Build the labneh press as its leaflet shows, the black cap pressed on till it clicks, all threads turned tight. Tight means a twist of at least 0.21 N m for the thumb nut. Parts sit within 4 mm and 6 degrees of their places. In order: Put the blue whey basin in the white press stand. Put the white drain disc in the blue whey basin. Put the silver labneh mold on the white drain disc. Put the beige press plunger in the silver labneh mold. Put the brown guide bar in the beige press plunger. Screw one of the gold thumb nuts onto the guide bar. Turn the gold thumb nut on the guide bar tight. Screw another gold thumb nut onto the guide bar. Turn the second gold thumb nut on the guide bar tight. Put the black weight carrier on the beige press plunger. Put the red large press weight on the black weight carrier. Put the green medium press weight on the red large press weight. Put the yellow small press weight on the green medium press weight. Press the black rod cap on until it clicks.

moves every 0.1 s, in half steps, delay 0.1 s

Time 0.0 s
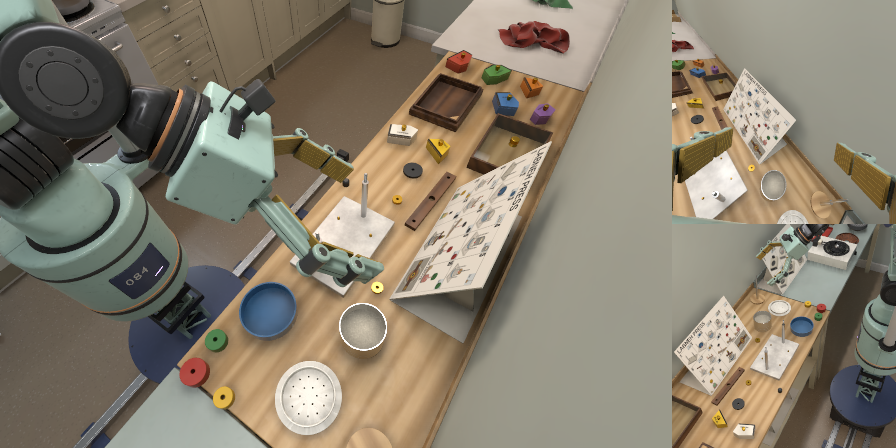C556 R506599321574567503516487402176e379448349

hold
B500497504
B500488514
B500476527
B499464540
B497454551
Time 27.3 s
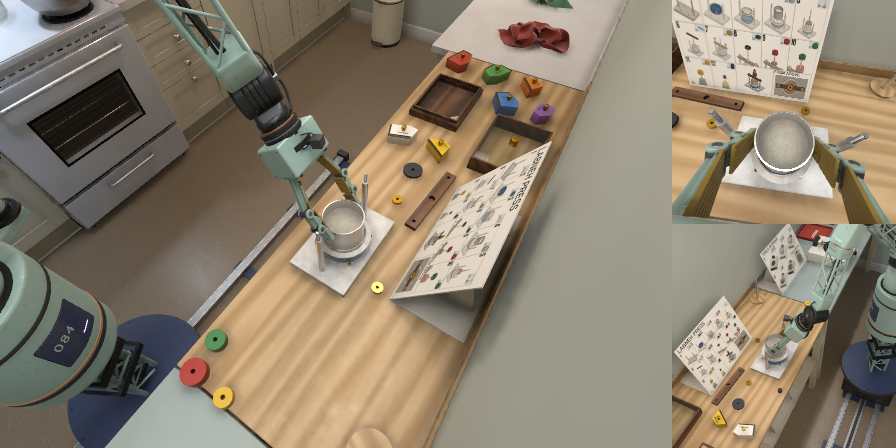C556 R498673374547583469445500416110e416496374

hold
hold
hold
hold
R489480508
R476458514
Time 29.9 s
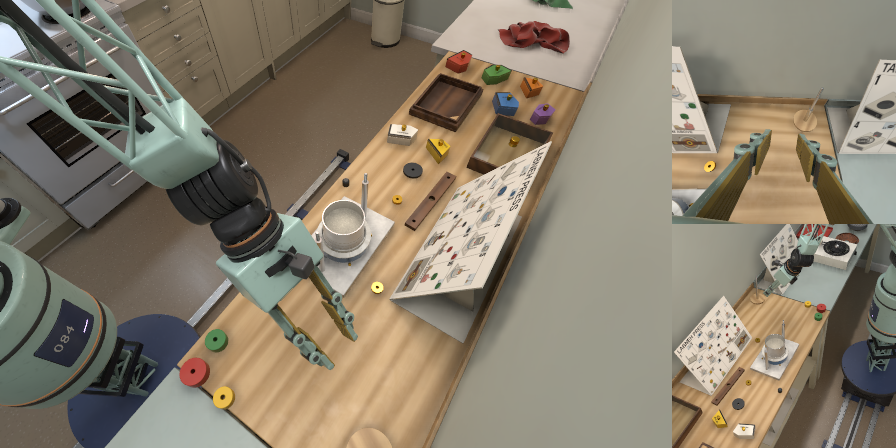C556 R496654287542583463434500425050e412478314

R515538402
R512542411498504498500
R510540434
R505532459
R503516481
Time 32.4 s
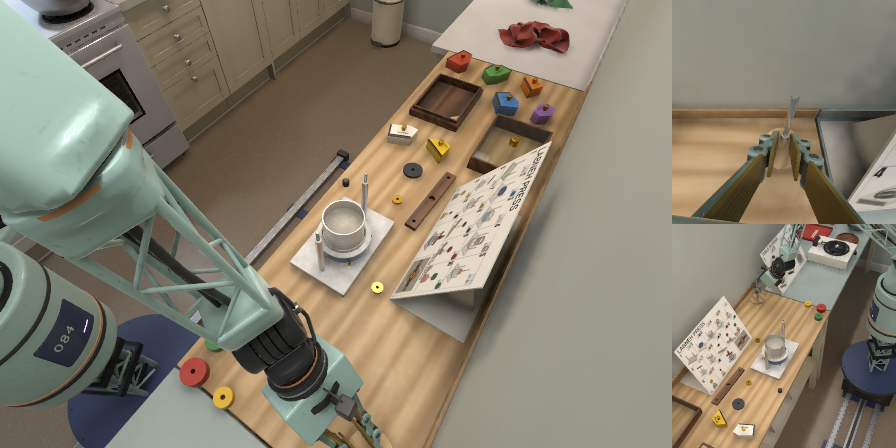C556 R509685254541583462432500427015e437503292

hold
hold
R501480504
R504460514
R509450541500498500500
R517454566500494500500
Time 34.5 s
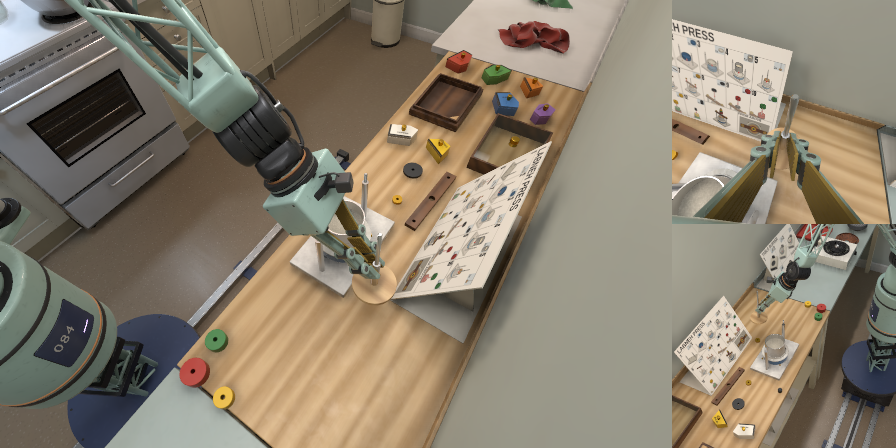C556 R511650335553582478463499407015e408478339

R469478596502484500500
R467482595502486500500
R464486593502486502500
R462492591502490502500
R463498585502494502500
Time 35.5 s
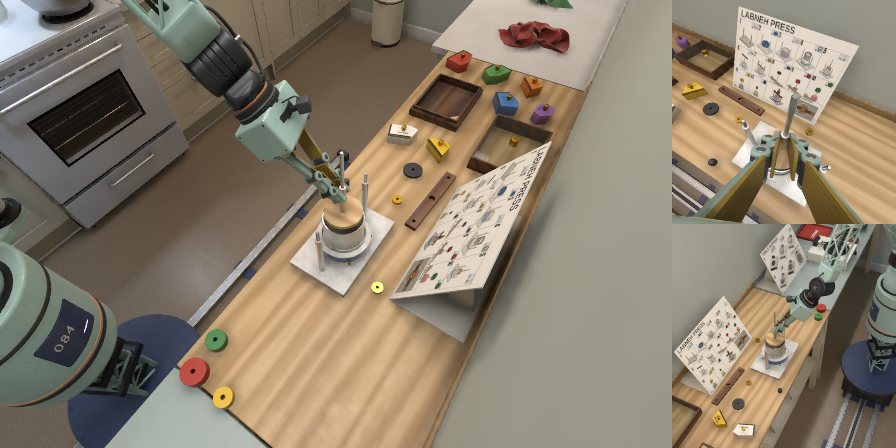C556 R497647373555582486477500403015e398475356

R500500500
R500502500
R500512500
R500522500
R500522500
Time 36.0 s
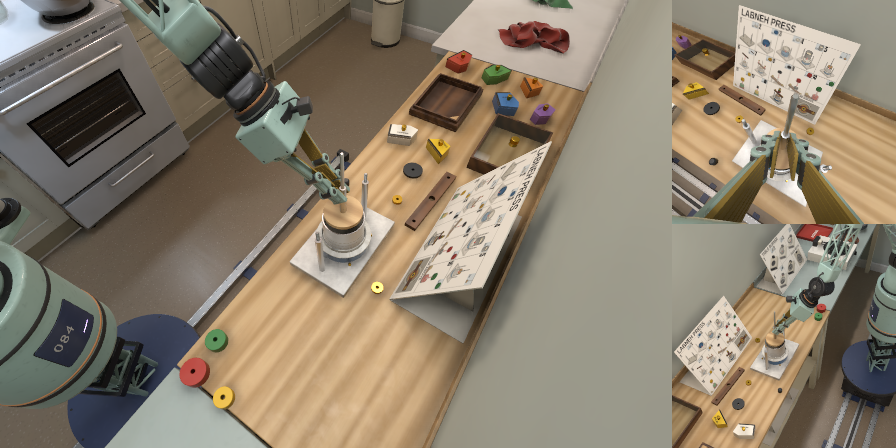C556 R497649373555583487477500403015e400477357

R498520500
R498524500
R500532500
R500530500
R500522500500500500525
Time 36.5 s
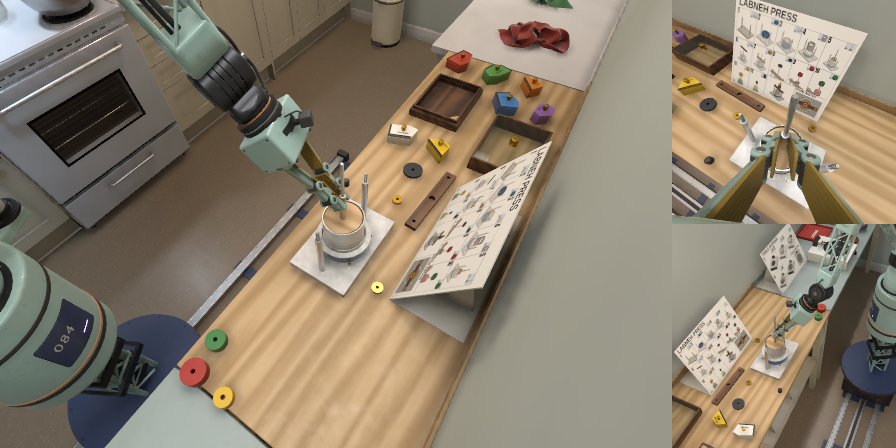C556 R497657373555583487477500403015e405481360

R498512498
hold
hold
hold
hold
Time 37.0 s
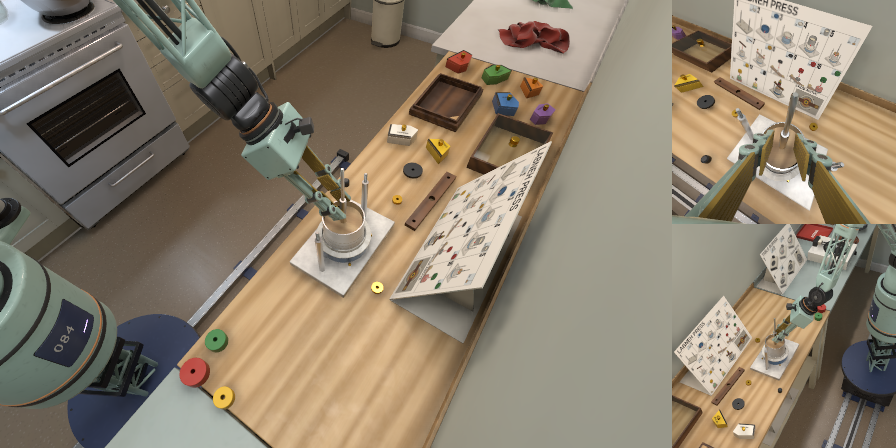C556 R496659373555583487477500403040e406482360

R488480504
R473462508
R458456515
R460466527500504500500
R476482551505524493500
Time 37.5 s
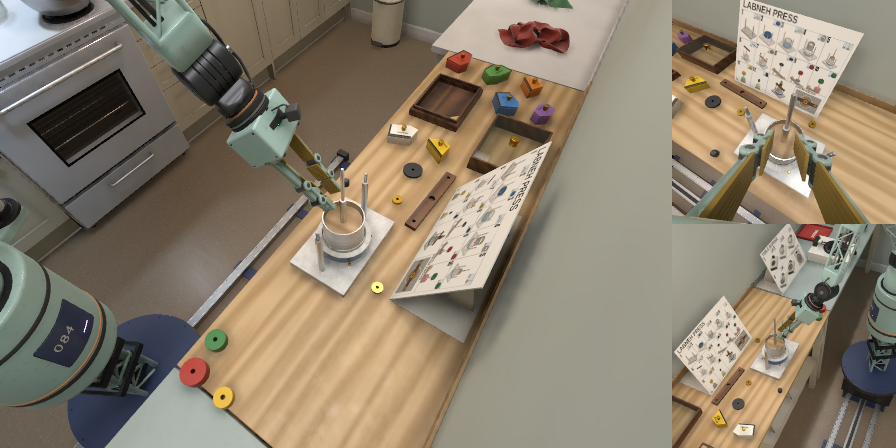C556 R489651376555582487476501403040e396476360

R498496575512546486511
R528514585514560484500
R550522583515568481500
R567528574518568483500
R577530565520566487500
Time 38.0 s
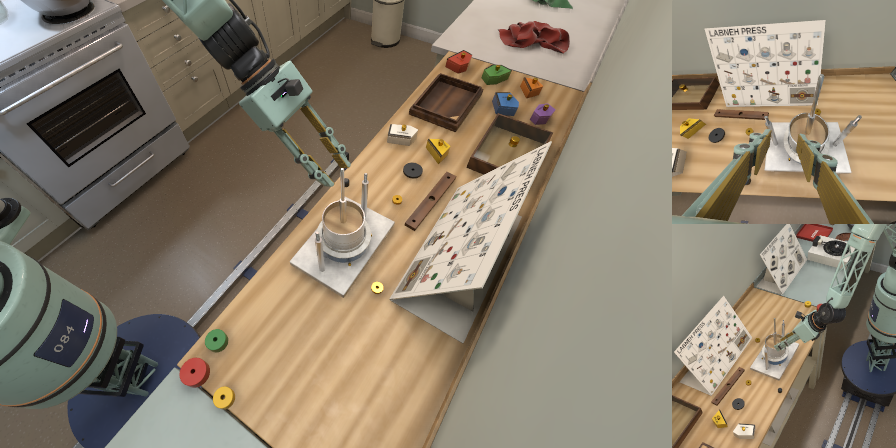C556 R497653397553578467430519432051e401490383

R586530553523564490500
R590532544525562492500
R595532535527560494500
R600532528530558495500
R602536520534556499500
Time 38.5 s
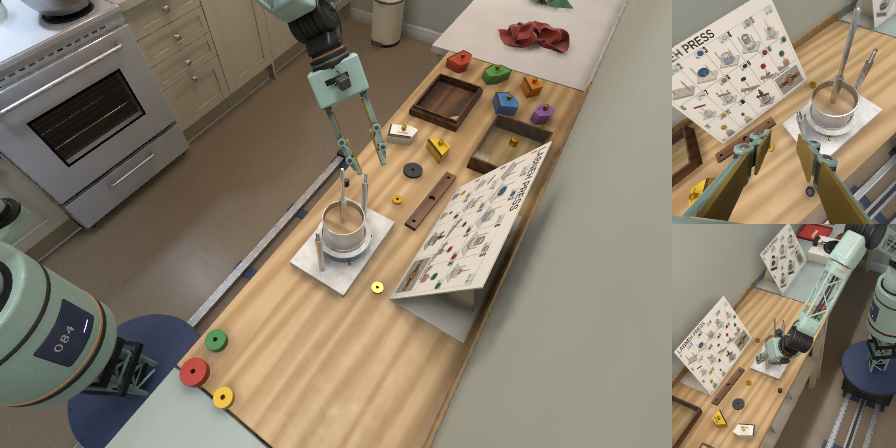C556 R521662410531585458405530492051e422515391

R602536514536554500500
R603536508539550504500
R602540506541546505500
R603544498544542509500
R598548494546538509500
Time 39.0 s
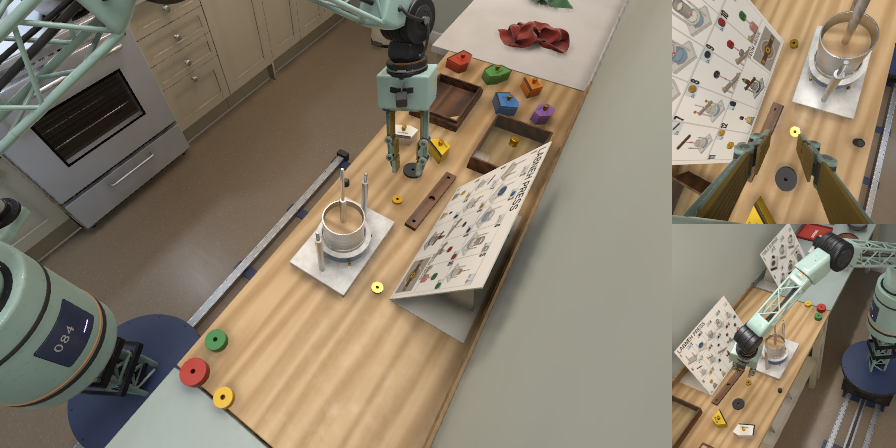C556 R548672413506598479413515547051e447542381

R593556487539528506500
R580560481529518503500
R551558478516508499500
R521544476508502497500
R506522485
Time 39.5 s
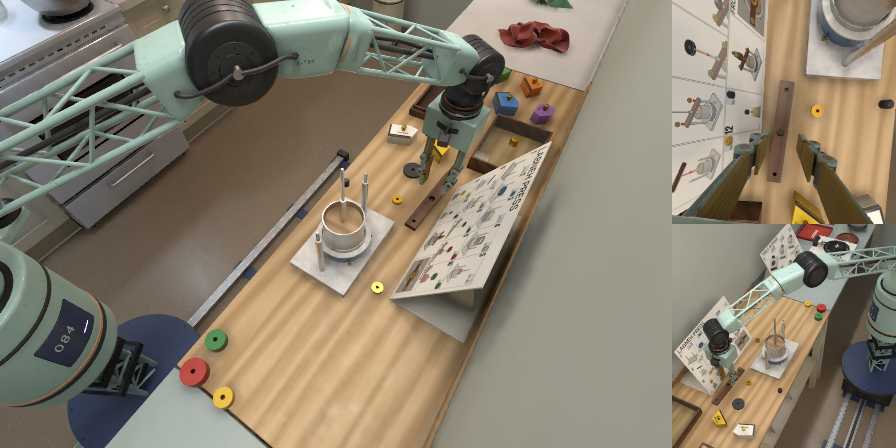C556 R564686410498600499422499562051e461565369

hold
R502500498
hold
hold
hold
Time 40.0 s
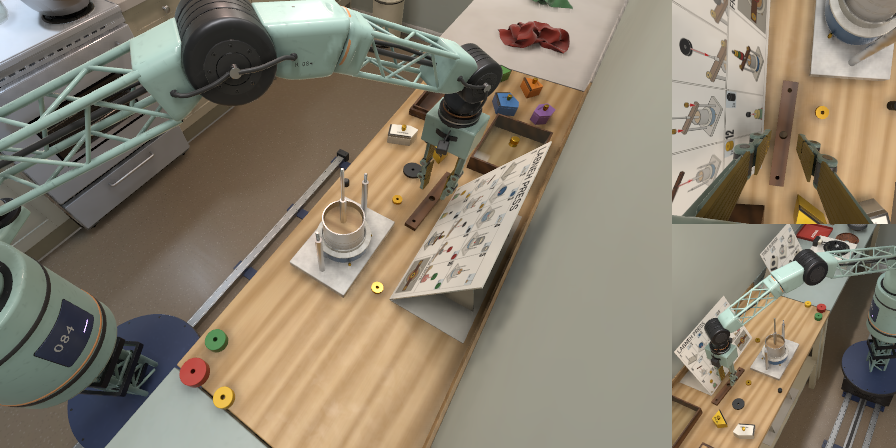C556 R564687409500600500421500562051e461563368

R502500500
hold
hold
hold
R502516500
R502532500
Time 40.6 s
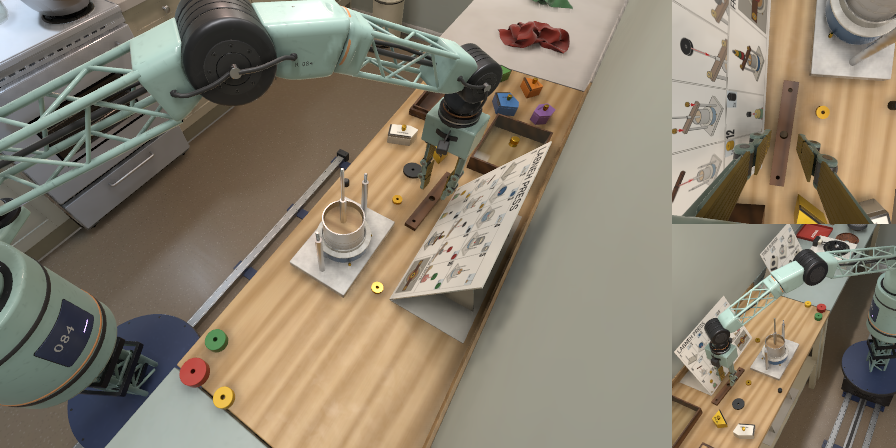C556 R564688409500600500421500562051e461564369

R500542500
R498538500
R500532500
R500524500
R500512500
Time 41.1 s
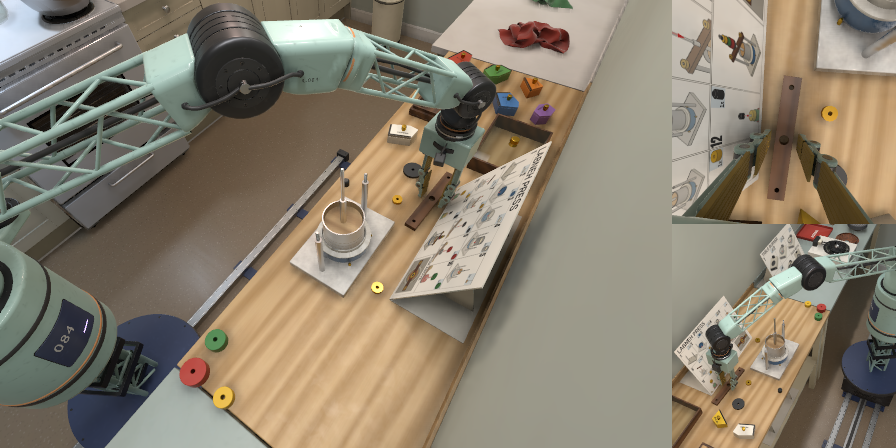C556 R564698409500600500421500562051e462570369

hold
hold
R500500500500500500473
hold
hold
hold
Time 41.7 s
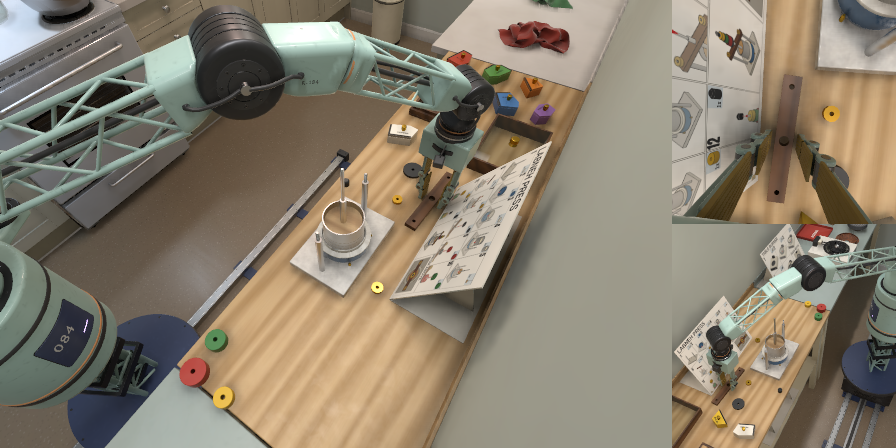C556 R564698409500600500421500562035e462570369

hold
hold
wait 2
R500476498
R495448497
R482420491
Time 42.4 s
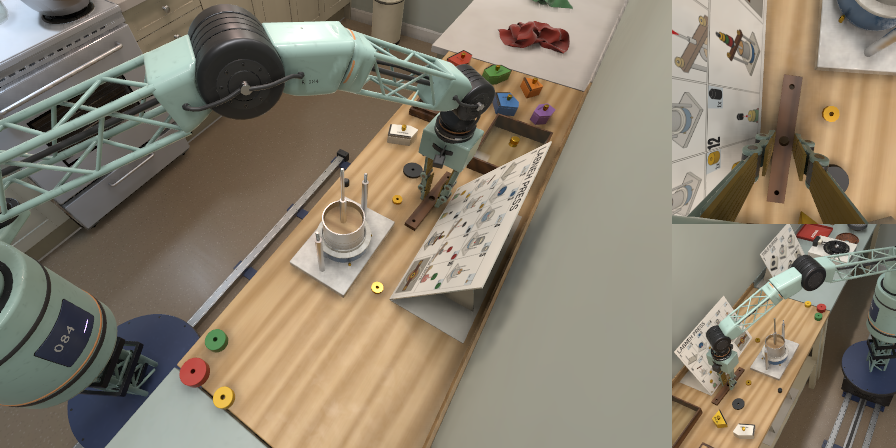C556 R564695408500600500421500562033e461566369

R471410484500498500500
R462400480
R458398476
R455404475499498504500
R453406473499496506500
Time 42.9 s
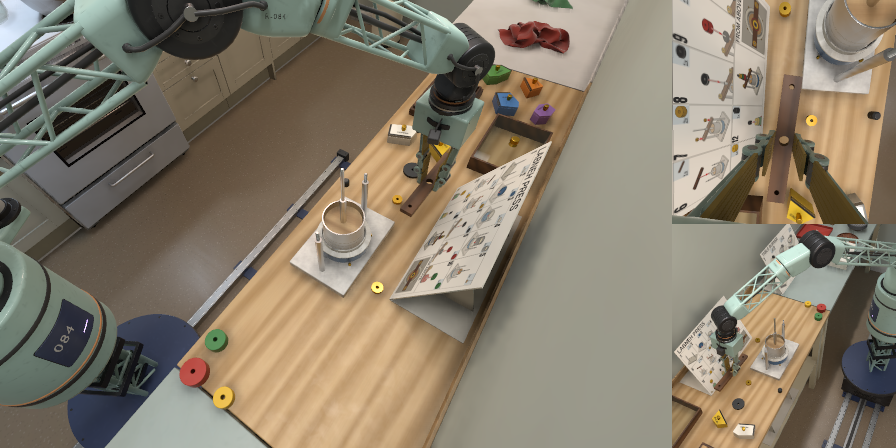C556 R555670404503600501421502561033e451535364

R451408471
R449408470
R446410468497498505500
R442412467
R440416465499498504500
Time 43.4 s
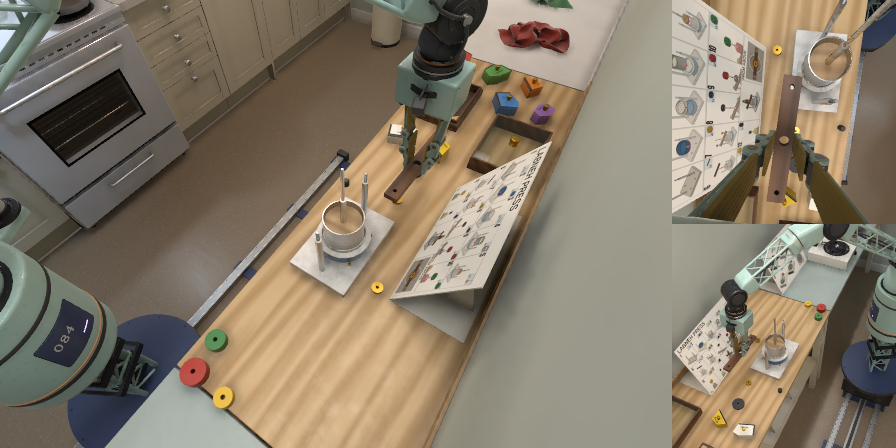C556 R541645396502600501419502559033e436510357

R435420462499498506500
R431426460499498506500
R429432459
R422438456497496505500
R417448453
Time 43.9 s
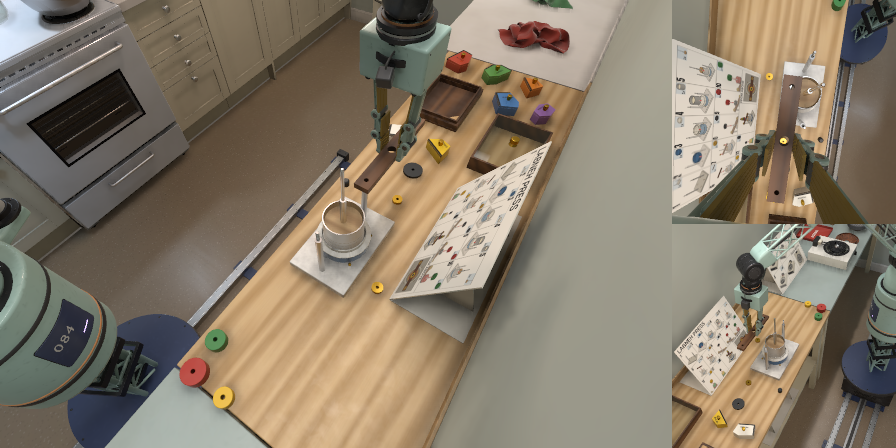C556 R522624385502600501418501557033e417487348

R413462451
R417478453
R435496462
R457508474
R480512487
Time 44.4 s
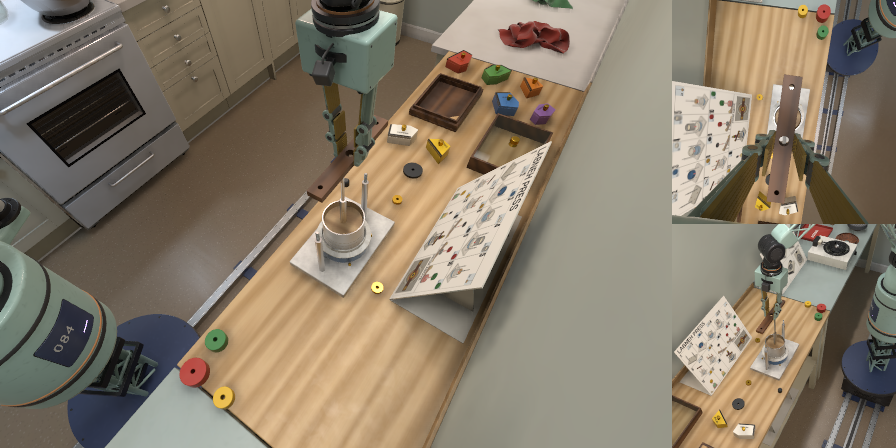C556 R501618373502600501417502556033e402474340

R495504497499498504500
hold
hold
R500516502
R502532502
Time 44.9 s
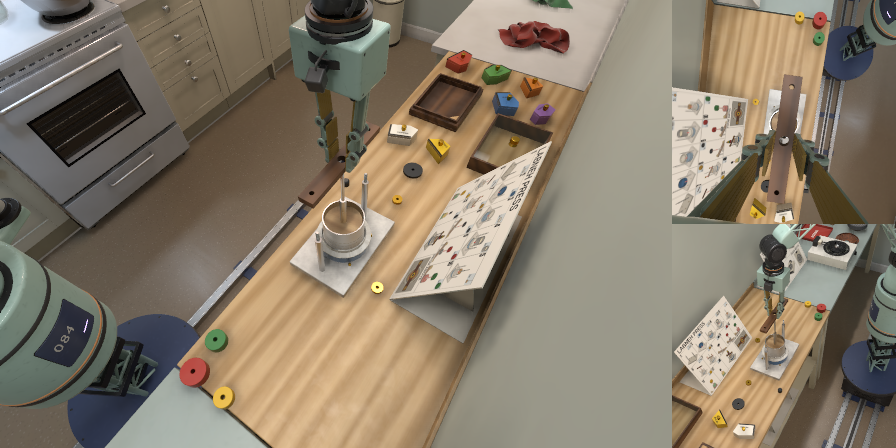C556 R500619372500600500417500555033e404475341

R502544502
R500548500
R500564500
R500578500
R500580500
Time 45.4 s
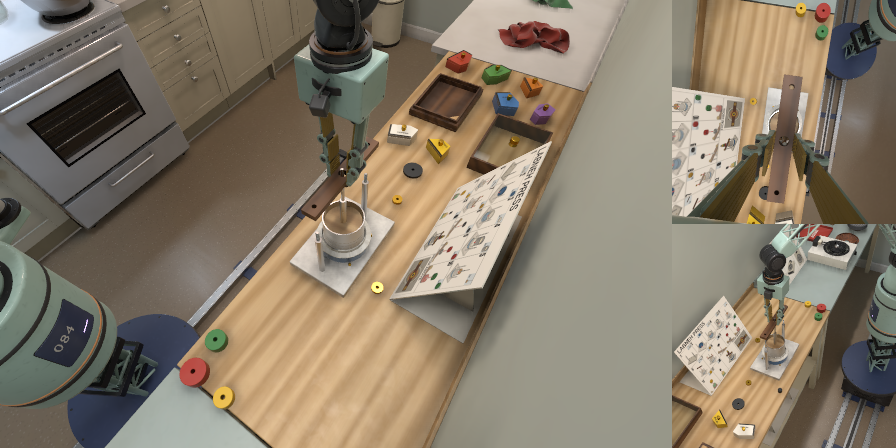C556 R500634372499600500417500555033e411481343

R498566500
R498546500
R500528498
R500520498
R500520500
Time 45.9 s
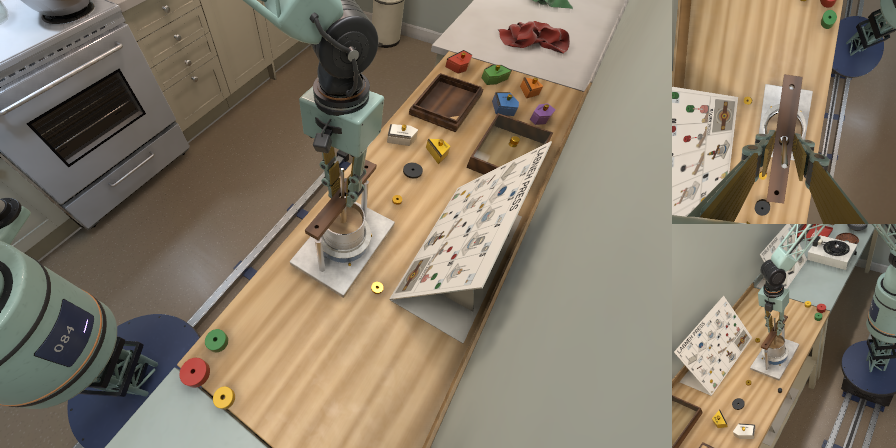C556 R500648372500600500417500555033e417485345

R500526502
R500530500
R500530500
R500526500500500500518
R500516500
